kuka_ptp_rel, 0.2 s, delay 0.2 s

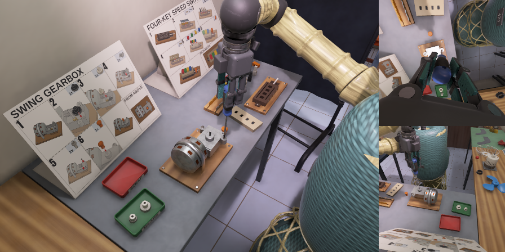R joints 104 19 117 117 -63 -111 -135, 463 78 249, 0 0 -100, -88 48 0, 31. Torso joints 394. Camera 190 639 761, 41 -56 -72, -81 -59 0

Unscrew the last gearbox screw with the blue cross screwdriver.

PTP_REL {A1 3.23, A2 1.53, A3 -3.52, A4 0.13, A5 1.14, A6 3.41, A7 20.76}
GRIP(0.0)
SET_torso({t1 1.1})
